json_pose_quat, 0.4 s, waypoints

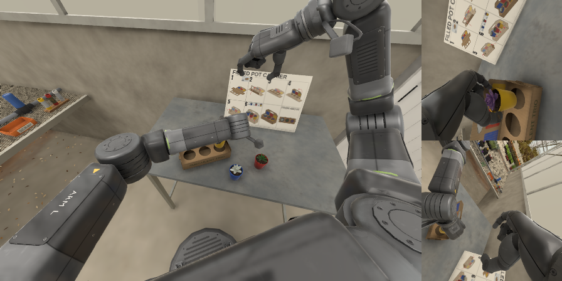R 418 -283 408, 37 -10 -92, 45 89 8, 42, tips 15 7 118, 15 86 119, 6 44 74, -10 40 66, -21 39 59. L 459 -207 129, 29 35 -89, -78 63 0, 35, tips 14 -12 124, 15 -79 125, 6 -45 62, -10 -43 56, -22 -42 51. Base. Head -19 49. Camera 71 -29 596, 62 -21 -76, -32 -95 0
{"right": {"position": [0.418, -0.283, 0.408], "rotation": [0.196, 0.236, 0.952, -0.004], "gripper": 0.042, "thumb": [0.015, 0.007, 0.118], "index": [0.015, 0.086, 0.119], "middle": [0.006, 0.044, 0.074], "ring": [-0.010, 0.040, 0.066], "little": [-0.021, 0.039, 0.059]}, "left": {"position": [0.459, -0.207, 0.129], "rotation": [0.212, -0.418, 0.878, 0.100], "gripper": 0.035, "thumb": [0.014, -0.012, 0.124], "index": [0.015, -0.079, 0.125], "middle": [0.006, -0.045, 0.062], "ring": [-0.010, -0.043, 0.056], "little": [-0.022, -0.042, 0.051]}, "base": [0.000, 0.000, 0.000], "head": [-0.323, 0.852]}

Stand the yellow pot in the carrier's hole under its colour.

{"right": {"position": [0.417, -0.282, 0.407], "rotation": [0.193, 0.234, 0.953, -0.006], "gripper": 0.043, "middle": [0.006, 0.043, 0.073]}, "left": {"position": [0.459, -0.207, 0.104], "rotation": [0.210, -0.417, 0.879, 0.100], "gripper": 0.020, "thumb": [0.014, -0.026, 0.123], "index": [0.016, -0.066, 0.123], "little": [-0.021, -0.041, 0.052]}, "head": [-0.321, 0.840]}
